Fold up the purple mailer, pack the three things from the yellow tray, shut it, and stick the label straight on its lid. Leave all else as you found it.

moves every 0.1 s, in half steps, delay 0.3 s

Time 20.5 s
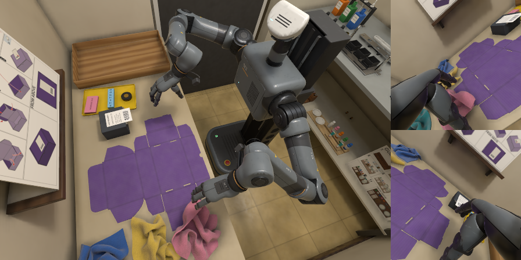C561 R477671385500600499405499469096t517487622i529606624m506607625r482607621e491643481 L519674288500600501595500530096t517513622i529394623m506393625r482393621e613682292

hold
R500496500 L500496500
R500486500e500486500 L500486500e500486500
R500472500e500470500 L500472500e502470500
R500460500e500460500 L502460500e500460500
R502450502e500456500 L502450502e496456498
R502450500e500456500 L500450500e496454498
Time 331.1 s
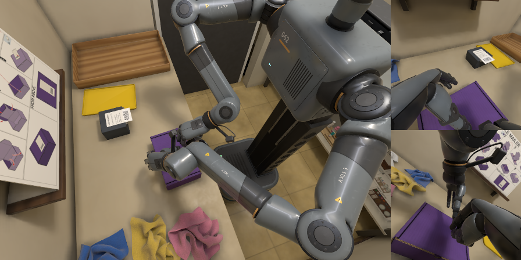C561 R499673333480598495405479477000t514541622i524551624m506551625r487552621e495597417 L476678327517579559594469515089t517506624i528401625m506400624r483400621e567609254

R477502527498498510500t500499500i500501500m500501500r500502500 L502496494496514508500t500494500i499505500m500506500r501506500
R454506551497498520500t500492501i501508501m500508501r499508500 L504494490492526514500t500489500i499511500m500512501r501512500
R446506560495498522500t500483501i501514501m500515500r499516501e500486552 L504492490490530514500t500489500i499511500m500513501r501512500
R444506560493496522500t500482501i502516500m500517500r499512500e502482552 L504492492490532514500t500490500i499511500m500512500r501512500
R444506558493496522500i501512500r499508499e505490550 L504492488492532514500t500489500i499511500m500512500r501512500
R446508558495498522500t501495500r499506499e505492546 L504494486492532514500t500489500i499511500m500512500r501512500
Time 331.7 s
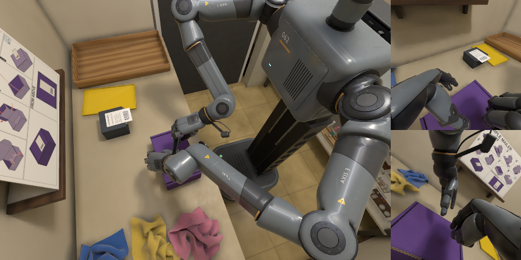C561 R492674339471595493408470476003t514537622i524556625m506556625r487557621e495597422 L477677325519582554597476504072t517498624i528409625m506409625r483409621e567608254

R446508558495498524500e509504550 L504492488490532514500t500490500i499510500m500505500r500505500
R446506556493496524500e516516560 L506492490490530514500t500492500i499505500m500505500r500505500
R446508558493498522500e518516559 L504490490490530514500t500498500i500504500
R446512560495498522500t501501501e522524555 L506494490492532514500t500497500
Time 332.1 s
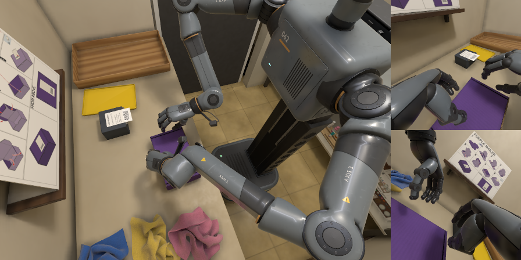C561 R479675352455588487415453476032t515522623i526570625m506570625r485569621e495594433 L478676322521588543597486481045t517485624i526423625m506424625r485424621e567604253

R446516558495496522500e523528549 L506492488492532514500t500495499i500505499m500502499
R446520556495496522500t501501500e523528543 L506494486490532514500t500498500i500500499m500501500
R448524554493498522500e521530533 L506492488490530514500i500499500
R448526556493498522500t501500500e523536529 L506494488490530514500
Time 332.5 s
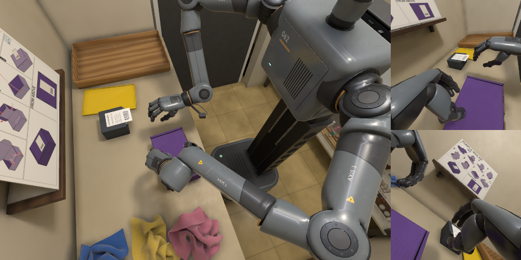C561 R464678366439577481426436477032t516522624i526570625m506571625r485571621e501599448 L479674319519593530590496456034t517478624i526429625m506428625r485427621e567602252

R446526556493498522500 L506494490490532514500
R448528554495498520500 L506494490492532514500
R457536543495496518500 L506494488492532514500
R467542533496498514500e514544496 L508494486490532514500
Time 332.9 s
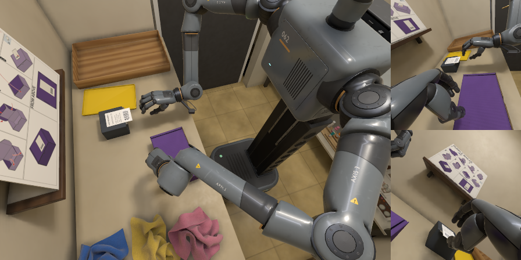C561 R453682376429566477437425480031t517523623i526570625m506571625r485571621e504605453 L480673316515597520579501438034t517478624i526428625m506428625r485427621e568601252

R483526519e512532500 L508492488490530514500
R496508508 L508492488492530514500
L508492488492532514500
R502498498500500500500 L506496488490530514500
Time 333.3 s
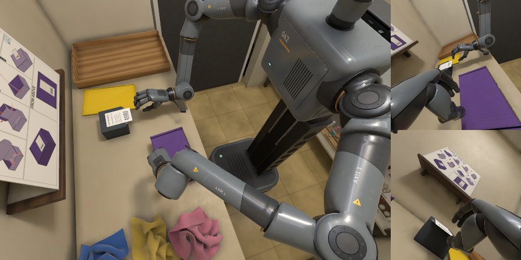C561 R444690385422556474447417481031t517523624i526570625m506571625r485571621e507613453 L481672313508599511561504421034t517478624i526428625m506428625r485427621e568601251

L502498492494518508500
R498500500
hold
hold
